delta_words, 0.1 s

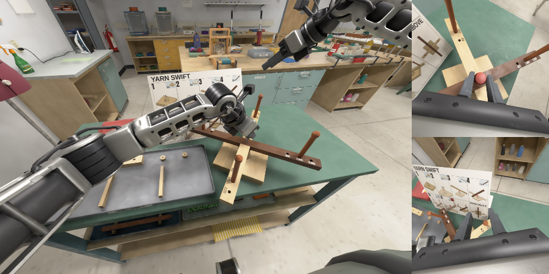R 224 139 527, -44 73 51, 76 0 65, 36. L 150 313 363, 56 76 33, 51 0 -86, 27. Base. Head -13 43. Camera 462, 0 68 74, 100 0 0

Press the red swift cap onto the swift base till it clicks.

R right 0 L left 1 down 3 tipaway 0 close 27 B500500500 E500500
